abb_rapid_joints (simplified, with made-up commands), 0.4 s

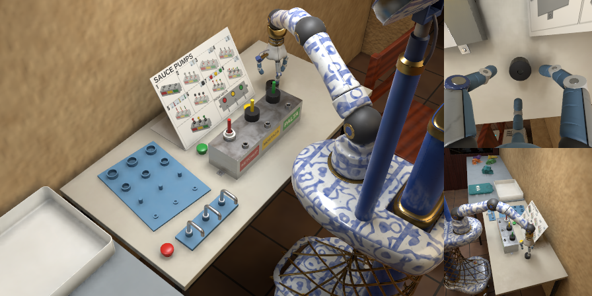R joints 23 61 -16 61 16 60 1, 582 -307 889, 0 0 -100, 77 -64 0, 81, tips 0 -48 146, 42 24 147, -42 24 147. Torso joints 580. Base. Camera -317 1070 2153, 45 -53 -72, -77 -64 -1
MoveAbsJ [22.7,61.0,-15.7,61.0,15.8,59.9,1.1], v10, fine, tool0;
g_MoveTo 81.0;
Set_thumb [0.0,-48.4,146.4];
Set_index [42.4,24.0,146.9];
Set_middle [-41.7,24.3,146.7];
Set_torso [579.8];
Set_base [0.0,0.0,0.0];

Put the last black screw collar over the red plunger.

MoveAbsJ [24.1,64.2,-13.6,58.8,14.1,58.2,-7.3], v80, fine, tool0;
g_MoveTo 81.4;
Set_thumb [0.0,-49.2,146.9];
Set_index [42.3,24.0,147.0];
Set_middle [-41.3,25.2,146.2];
Set_base [-0.1,0.0,0.0];
